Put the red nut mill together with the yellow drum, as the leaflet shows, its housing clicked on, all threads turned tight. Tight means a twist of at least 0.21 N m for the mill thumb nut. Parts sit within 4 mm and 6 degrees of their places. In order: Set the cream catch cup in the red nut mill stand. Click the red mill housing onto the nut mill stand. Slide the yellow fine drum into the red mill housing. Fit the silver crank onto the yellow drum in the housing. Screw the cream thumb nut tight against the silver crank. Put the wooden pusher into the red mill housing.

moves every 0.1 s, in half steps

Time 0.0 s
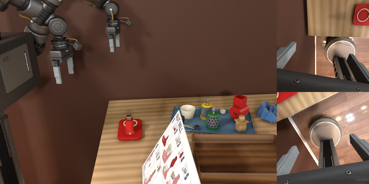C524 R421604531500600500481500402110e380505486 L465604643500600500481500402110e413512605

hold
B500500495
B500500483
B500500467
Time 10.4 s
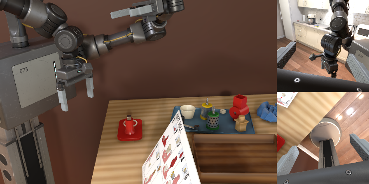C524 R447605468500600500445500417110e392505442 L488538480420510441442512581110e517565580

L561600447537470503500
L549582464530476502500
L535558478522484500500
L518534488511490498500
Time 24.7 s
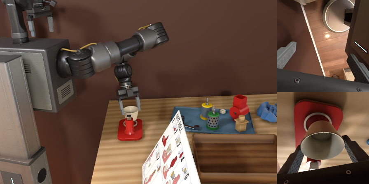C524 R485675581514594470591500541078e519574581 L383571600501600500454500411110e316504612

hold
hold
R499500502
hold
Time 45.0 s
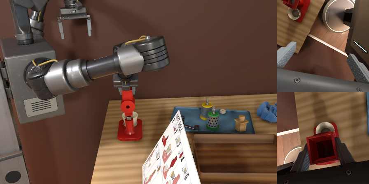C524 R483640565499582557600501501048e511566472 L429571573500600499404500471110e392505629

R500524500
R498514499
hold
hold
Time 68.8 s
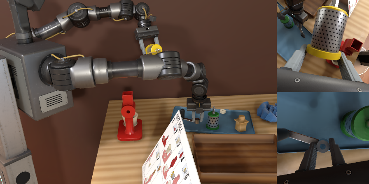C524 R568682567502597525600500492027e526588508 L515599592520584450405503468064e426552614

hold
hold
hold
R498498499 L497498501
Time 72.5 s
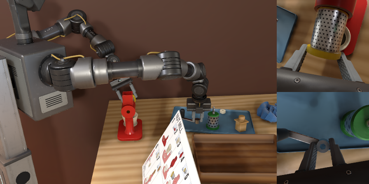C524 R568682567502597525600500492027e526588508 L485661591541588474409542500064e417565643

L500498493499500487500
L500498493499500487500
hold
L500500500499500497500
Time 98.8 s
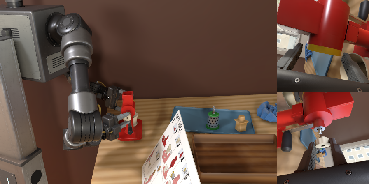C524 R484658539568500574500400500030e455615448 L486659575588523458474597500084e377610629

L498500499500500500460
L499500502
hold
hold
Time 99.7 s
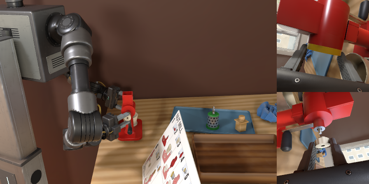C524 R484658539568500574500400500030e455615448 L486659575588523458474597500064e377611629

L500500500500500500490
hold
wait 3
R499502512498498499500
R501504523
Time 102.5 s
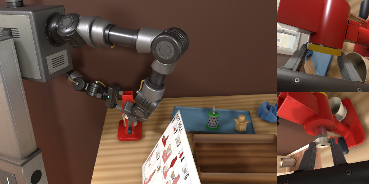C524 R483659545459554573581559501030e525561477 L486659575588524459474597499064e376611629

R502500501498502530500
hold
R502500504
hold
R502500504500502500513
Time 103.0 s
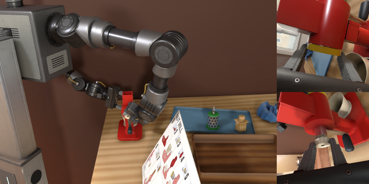C524 R483659544452549573572570500030e525563475 L486659575588523458474597499064e377611629

hold
hold
hold
R499500502502502494500
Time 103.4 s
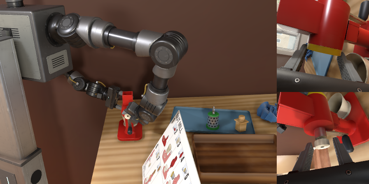C524 R483659545453549574572570500043e524563475 L486659575588523458474597500064e377611629

R499500502512508465500
R497500501523514435500
R498500499527514422500
R501500498531510417500
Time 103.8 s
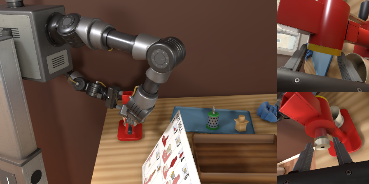C524 R483659545474552582590543501043e521568470 L486659575588523458474597499064e377611629

R502500501533506416500
R502500501533502416500
R502500501533496416500
R501498503532490418500
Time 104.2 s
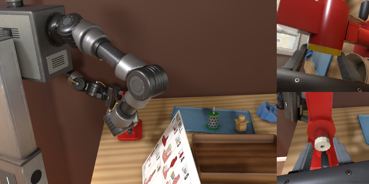C524 R484659546507533594596474502043e504585455 L486659575588524458474597500064e377611629

R499498504531486417500
R498498503528482417500
R498498503525478418500
R499498502521476417500
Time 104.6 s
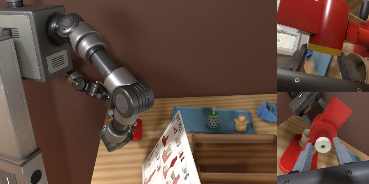C524 R483659546508510599568427501043e494597453 L486659575588523458474597500064e377611629

R497498501511482410500
R497500501504492399500
R500500500502496395500
R500500500501498396500
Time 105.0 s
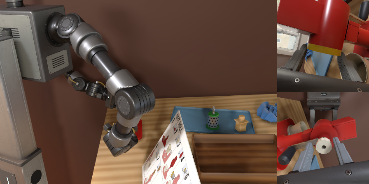C524 R483659546499501600494400501043e496599456 L486659575588523458474597500064e377611629

R500498500500500393500
R500500500502500392500
R500500500502500395500
R498500499501500399500
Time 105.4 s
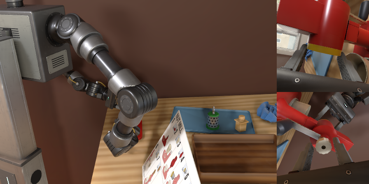C524 R483659546500500600424435500043e497599458 L486659575588523458474597500064e377611629

R498500499501500418500
R500498500501498445500
R499498502500498471500
hold
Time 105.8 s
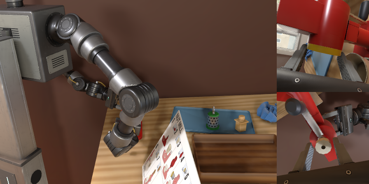C524 R483659546499500600403474499043e499599459 L486659575588523458474597500064e377611629

R498500499
hold
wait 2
R500500500500500500478
hold
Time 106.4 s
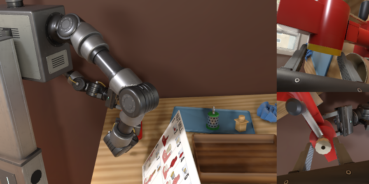C524 R483659546499501600403475499039e499599459 L486659575588523458474597500064e377611629

hold
hold
hold
hold
R500500500499502526500
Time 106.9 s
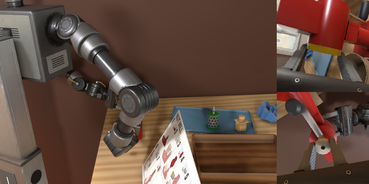C524 R483659546499501600404473499030e499599459 L486659575588523458474597500064e377611629

R500500500499502572500e498500499
R500500500499502604500
R500500500498502613500
R500500500498502613500
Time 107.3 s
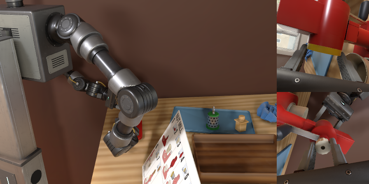C524 R483659546499500600448414500030e498599458 L486659575588523458474597499064e377611629

R500500500497502617500
R502500501497502617500
R502502501496502611500
R502502501497502614500
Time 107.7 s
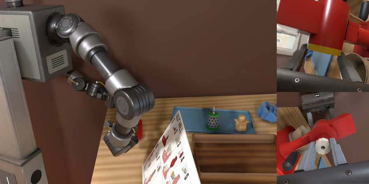C524 R483659547499499600532405500030e495599455 L486659575588523458474597499064e377611629

R502502501496502616500
R500502500496500616500e497496493
R500504500497500614500
R500504500495500613500
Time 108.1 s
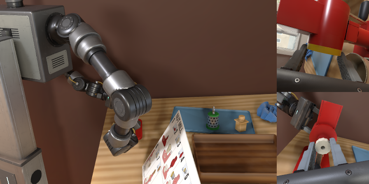C524 R483658547500499600593464500030e493599453 L486659575588524458474597500064e377611629

R500504500496500616500
R500504500496500616500
R500504500497500614500
R500504500497500600500
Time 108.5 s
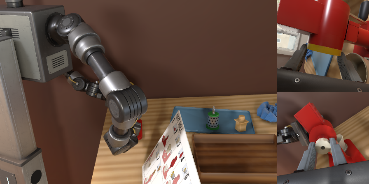C524 R483658547500499600589546500030e490598451 L486659575588524458474597500064e377611629

R498504499497500575500
R498504499497500547500
R498504499496500519500
hold
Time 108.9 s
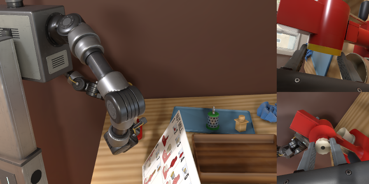C524 R483658547500500600571570500030e488598449 L486659575588523458474597500064e377611629

hold
R497504501498498499513
hold
hold
R500500500498500499500
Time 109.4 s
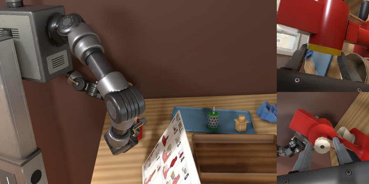C524 R483659547499500600571570500043e488599450 L486659575588523458474597500064e377611629

R500498500498500492500
R500500500500500451500e513498509
R498500499502500409500
R500500500503498390500
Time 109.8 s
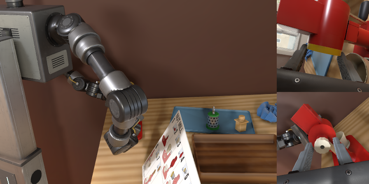C524 R483659547500501600591541500043e490598451 L486659575588523458474597500064e377611629

R500500500502498385500
R498498499502500385500
R498498499501500386500
R500500500502500385500
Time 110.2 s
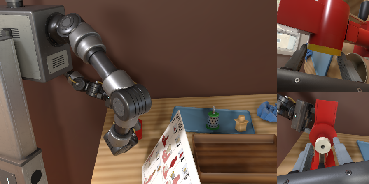C524 R483659546499501600590457501043e493598453 L486659575588523458474597500064e377611629

R499500502502500385500
R499500502502500385500
R498500499501500386500
R500500500502498385500e516502516
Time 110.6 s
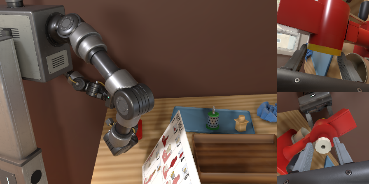C524 R483659547500501600525403501043e495599455 L486659575588523458474597500064e377611629

R500498500502498387500
R500500500502500385500
R498500499502500385500
R500498500502500385500
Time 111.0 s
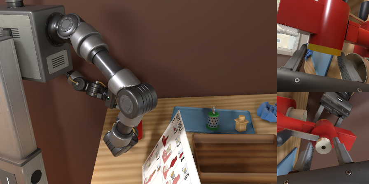C524 R483659547500501600442418500043e497599458 L486659575588523458474597500064e377611629

R500500500501500389500
R500500500501498413500
R498500499500498440500
R498500499500500468500
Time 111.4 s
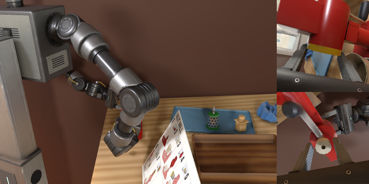C524 R483659547499501600404471500043e499599459 L486659575588523458474597500064e377611629

hold
hold
R499500502500500500478
hold
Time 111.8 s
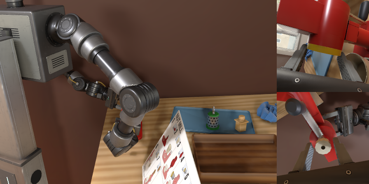C524 R483659547500501600403476500042e499599459 L486659575588523458474597500064e377611629

hold
hold
R500500500502500508500
R500500500500500549500
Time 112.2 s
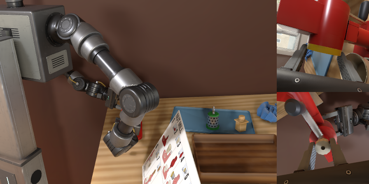C524 R483659547500501600404473500030e499599459 L486659575588524458474597500064e377611629

R500500500498500591500
R500500500499502611500
R501500498498502615500
R501500498497502614500e496498495
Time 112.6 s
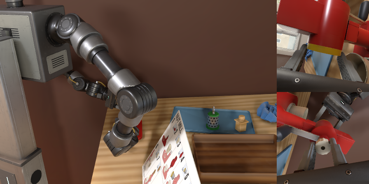C524 R483659547499500600450414500030e497599457 L486659575588523458474597500064e377611629

R501500498498502613500
R503500499497502614500
R503502499497502614500
R501502498497502614500
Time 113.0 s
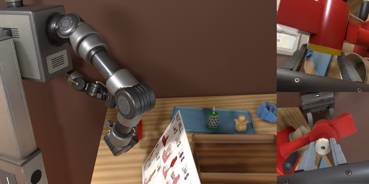C524 R483659547499500600532405500030e495599456 L486659575588523458474597499064e377611629

R501502498497502614500
R501504498496502616500
R501504498496502616500
R501504498496502616500
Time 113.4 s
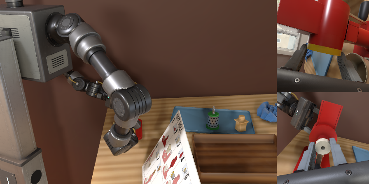C524 R483658547499499600593463500030e492599453 L486659575588523458474597500064e377611629

R500504500496500616500e493498493
R500504500495500613500
R498504499496500611500
R498504499496500590500
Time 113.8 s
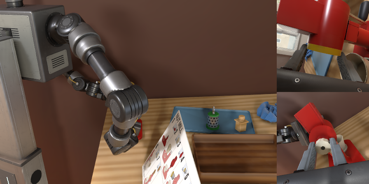C524 R483658547500499600593537501030e490598451 L486659575588523458474597500064e377611629

R498504499496500563500
R498504499497500532500
hold
hold
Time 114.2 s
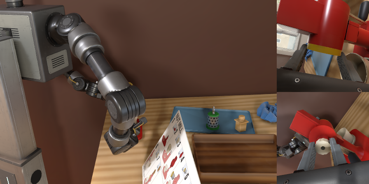C524 R483658547500499600572570501030e488598450 L486659575588524458474597500064e377611629

R498504499497500501513
hold
hold
hold
R498500499498500492500
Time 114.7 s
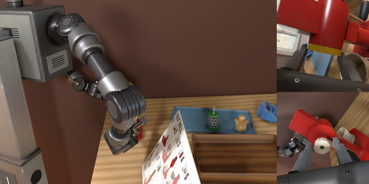C524 R483659547500500600571570500043e488598450 L486659575588523458474597500064e377611629

R498500499500500451500
R498498499500498408500
R500498500502498387500
R499500502502500387500
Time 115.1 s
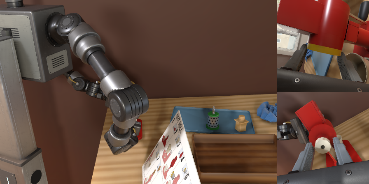C524 R483659547499501600598520501043e491598451 L486659575588523458474597500064e377611629

R499500502501500386500e519502515
R500500500502500385500
R500500500502498385500
R498500499501498386500
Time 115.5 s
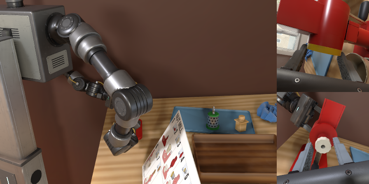C524 R483659547499501600579438501043e494598454 L486659575588523458474597500064e377611629

R498498499502500385500
R500498500503500386500
R500500500502500387500
R500500500501500386500
